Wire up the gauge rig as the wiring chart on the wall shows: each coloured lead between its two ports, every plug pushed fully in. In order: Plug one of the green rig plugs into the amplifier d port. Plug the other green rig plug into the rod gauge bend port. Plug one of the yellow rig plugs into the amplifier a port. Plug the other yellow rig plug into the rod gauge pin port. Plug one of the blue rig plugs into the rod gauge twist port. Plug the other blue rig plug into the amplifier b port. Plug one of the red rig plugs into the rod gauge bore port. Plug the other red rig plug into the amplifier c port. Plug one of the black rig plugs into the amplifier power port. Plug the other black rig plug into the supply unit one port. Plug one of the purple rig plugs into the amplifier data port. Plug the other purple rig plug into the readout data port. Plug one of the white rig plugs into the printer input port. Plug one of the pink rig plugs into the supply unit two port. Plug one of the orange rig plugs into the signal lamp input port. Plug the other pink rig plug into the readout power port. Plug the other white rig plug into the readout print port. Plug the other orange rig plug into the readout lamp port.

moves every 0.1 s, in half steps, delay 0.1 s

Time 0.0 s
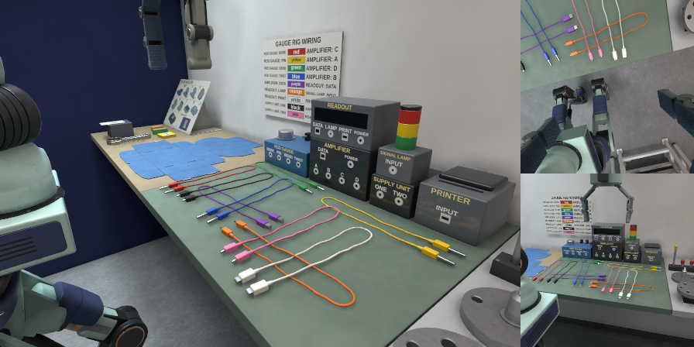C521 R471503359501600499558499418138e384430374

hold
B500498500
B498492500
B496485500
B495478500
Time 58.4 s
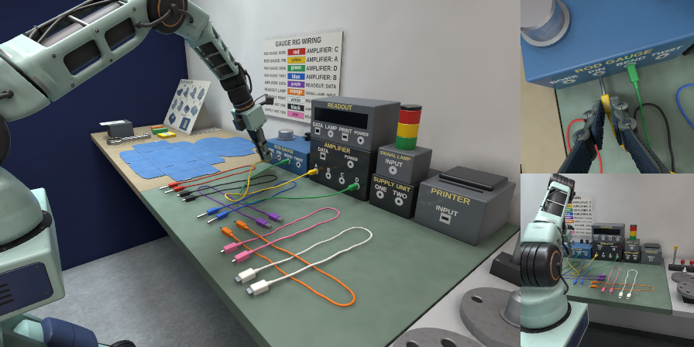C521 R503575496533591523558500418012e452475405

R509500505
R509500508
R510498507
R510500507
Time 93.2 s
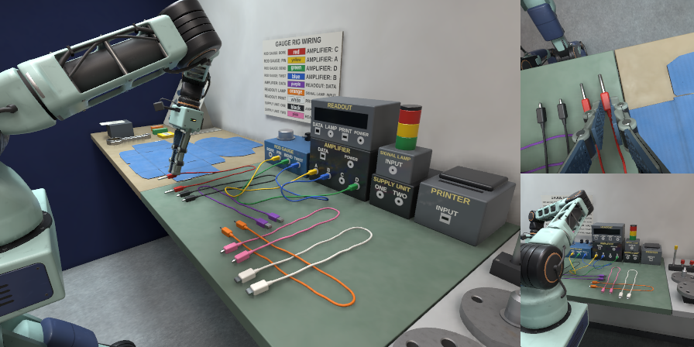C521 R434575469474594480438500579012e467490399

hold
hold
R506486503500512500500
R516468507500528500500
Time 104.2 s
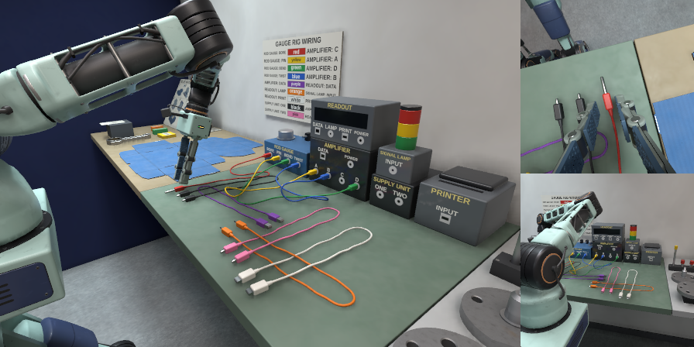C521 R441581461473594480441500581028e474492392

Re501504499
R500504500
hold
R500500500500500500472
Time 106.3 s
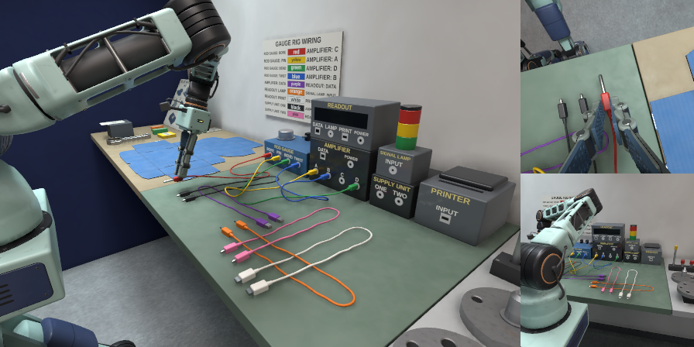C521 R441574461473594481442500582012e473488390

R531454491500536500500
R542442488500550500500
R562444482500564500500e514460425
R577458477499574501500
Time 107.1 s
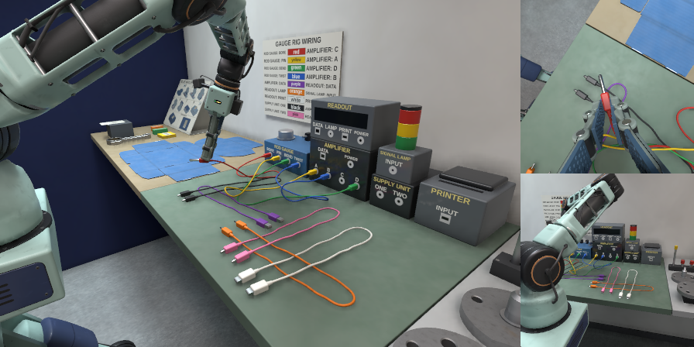C521 R468560453468594511531500595012e476473359

R593502473500580500500e489474437
R591500471500580500500
R593502470500582500500
R593502473500582500500
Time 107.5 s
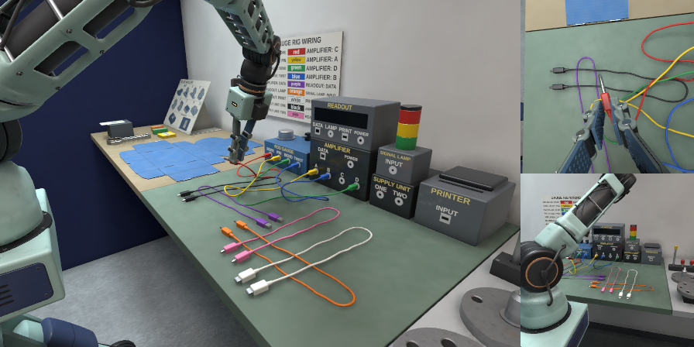C521 R486560447477594526575500566012e474468350

R593502473500582500500
R590502473500582500500
R591502474500582500500
R590502475500582500500
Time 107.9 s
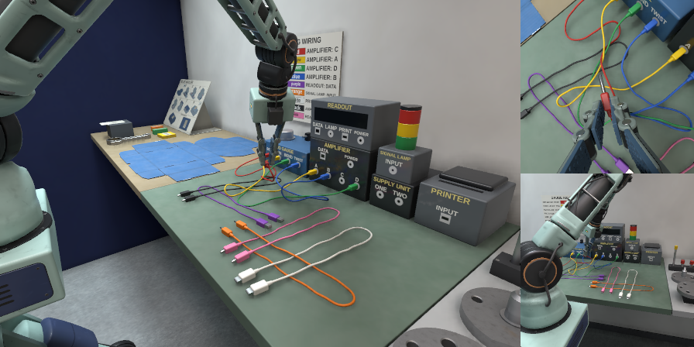C521 R508560440499593536600500502012e467459347

R590502478500582497500
R590504478500582497500e478482546
R585514484499576499500e493498554
R579530493499568499500
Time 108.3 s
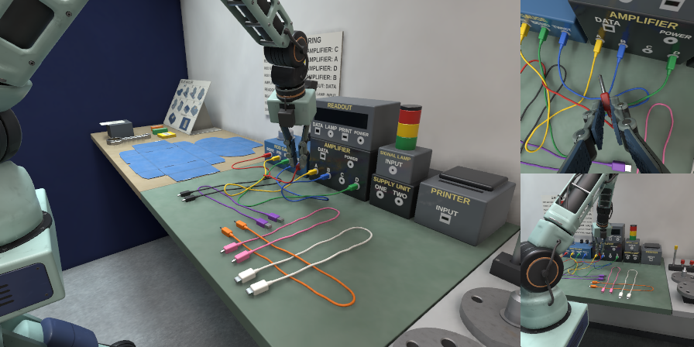C521 R528561435520593531583501444012e463456356

R558544506499548499500
R539550515499530499500
R524544515500518497500
R514532514500510497500
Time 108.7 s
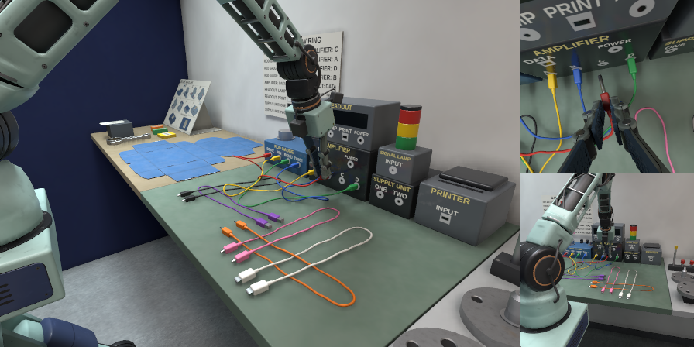C521 R540570436529593523561500421012e466462367

R506518506
hold
hold
hold
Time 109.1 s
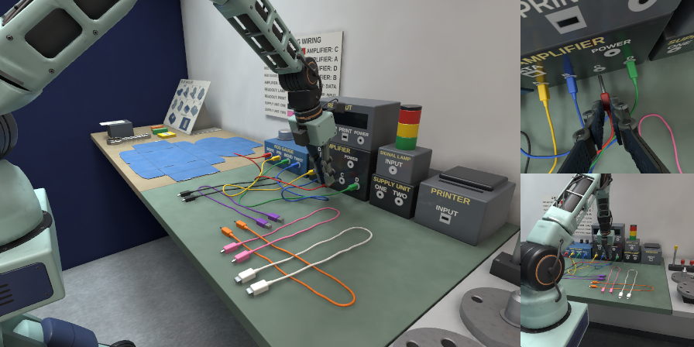C521 R541573437531593522559500419012e466463369

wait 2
R501502501501502501500
R504504504
R507504504500502500500
R507504504500502500500
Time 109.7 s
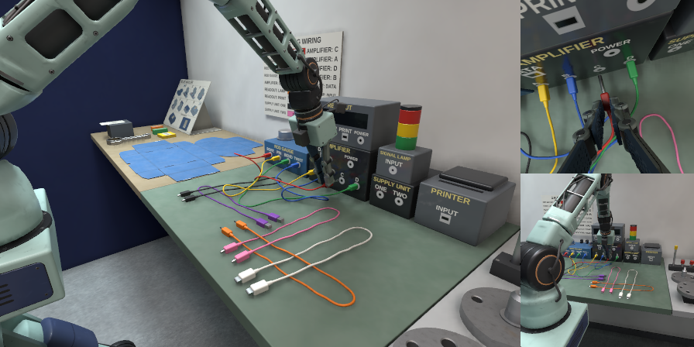C521 R542574438530593522558501418012e467464370

R507502504
R509500505
R510500507
R509502505
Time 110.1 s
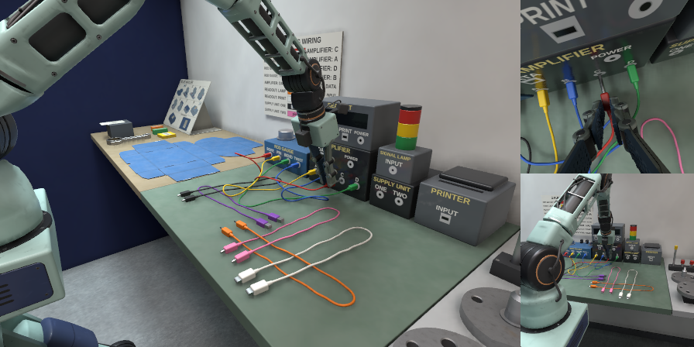C521 R543574439530593522557501418012e468466371

R510500507
R509500508
R509500508
R509500508
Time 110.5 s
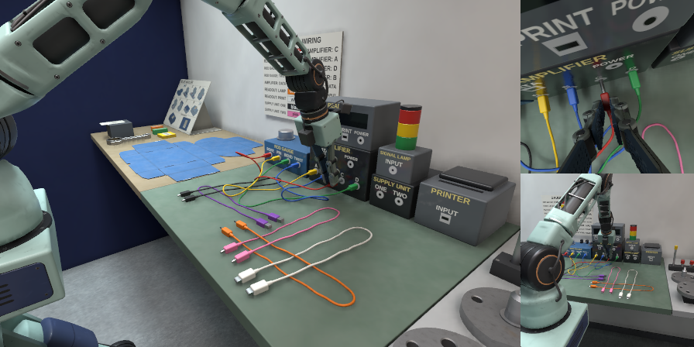C521 R545574440530593521557500418012e469468372

R511500508
R511500508
R510500510
R513500510
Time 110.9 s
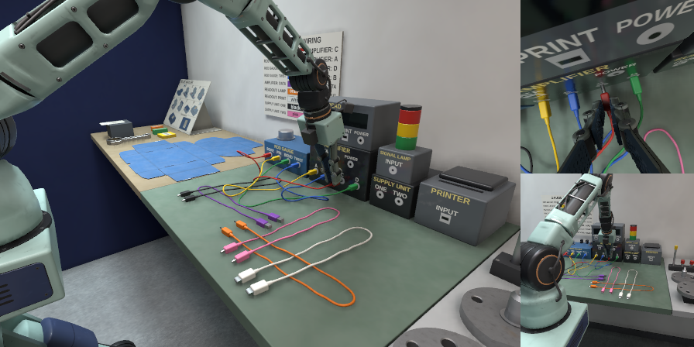C521 R547574441530593521557501418012e470469372

R514500511
R516500512
R516502512
R516502512
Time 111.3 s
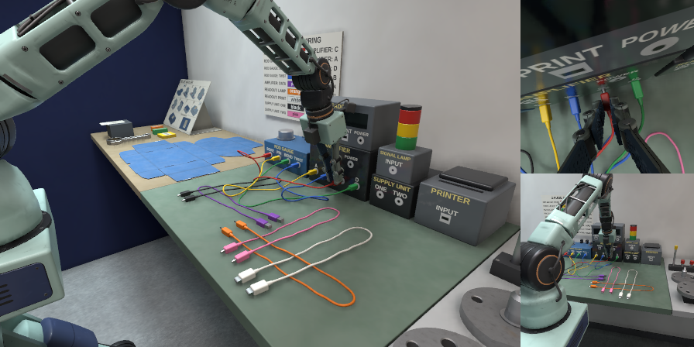C521 R549574442529593521557500418012e471471373

R516502512
R517502514
R520502514
R523502516
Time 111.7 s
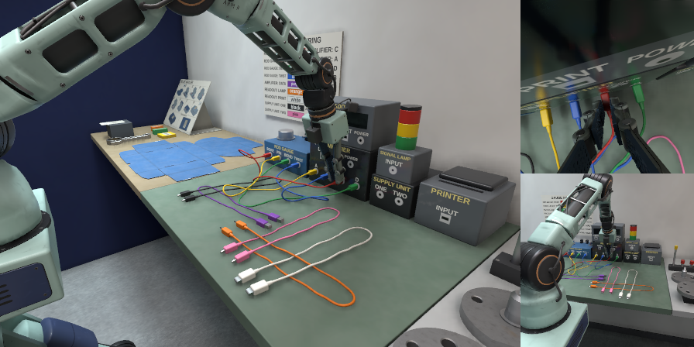C521 R549574443528594520557500418012e472473374

R501502501501500499500
R501502501503500497500
hold
hold
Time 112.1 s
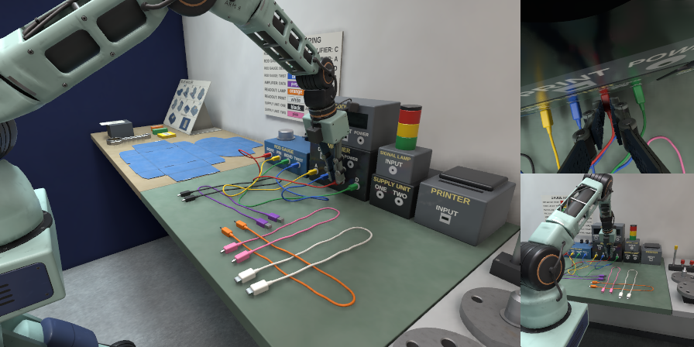C521 R550574443529593521557501418012e472473374

hold
hold
R500500500501500496500
R497500500
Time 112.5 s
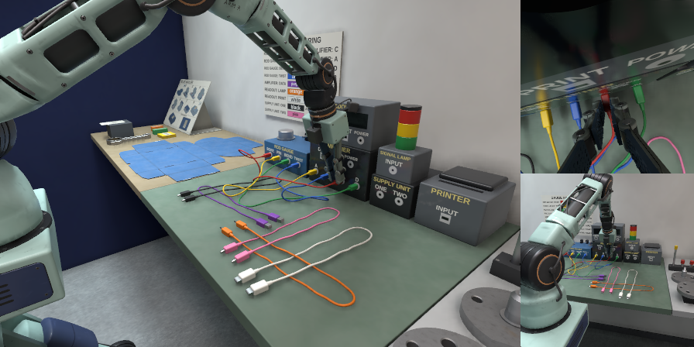C521 R550574443530593521557500418012e471472374

hold
R499500499
hold
hold
R499500499500500500516
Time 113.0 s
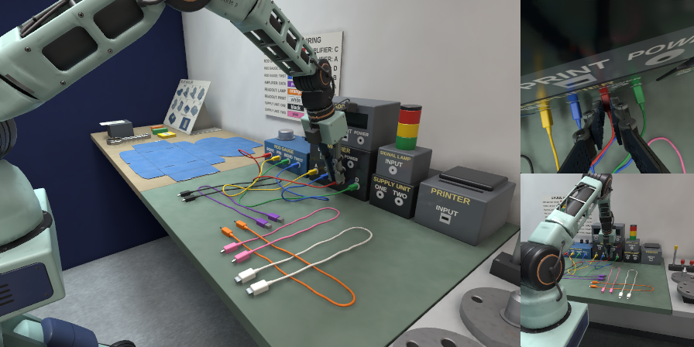C521 R550574443531593521557500418012e471471374

hold
hold
R500500500
R496494496
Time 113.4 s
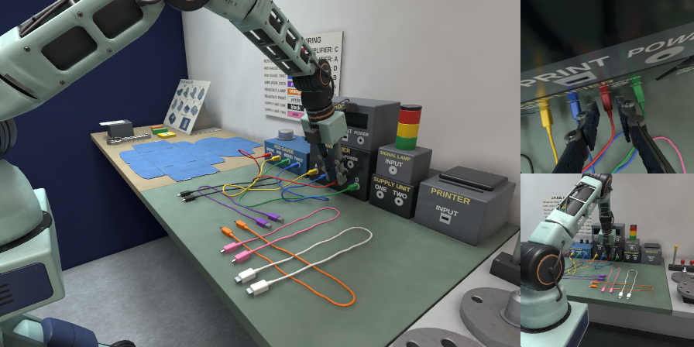C521 R549574443531593521557500418028e471471374

R486484489
R476474482
R466466478501496501500
R456466480501484501500
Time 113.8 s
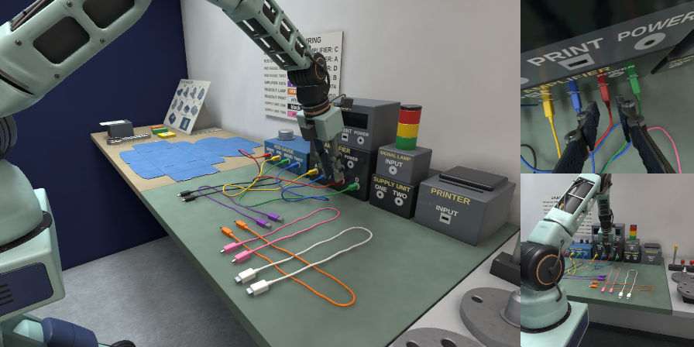C521 R544569440530593522558500419028e467464370

R444472483500468500500
R433480489500448500500
R425486495503430500500
R422492497503418500500
